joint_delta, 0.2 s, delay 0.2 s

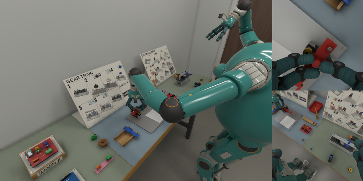R joints 66 91 13 136 -56 90 -48, 287 -199 406, 45 44 -78, 61 -79 -9, 126, tips 0 -75 146, 12 74 147, -12 74 147. L joints 49 70 -29 94 -103 97 63, 470 400 59, -1 0 -100, 81 58 -1, 2, tips 0 10 129, 12 -13 131, -12 -4 127. Torso joints 465. Base. Camera 30 897 589, 57 -64 -51, -76 -65 -2

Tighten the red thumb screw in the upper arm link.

R499500502501500500501500 L505525471518524473004498t500491494i500510495m500503499 B500500500
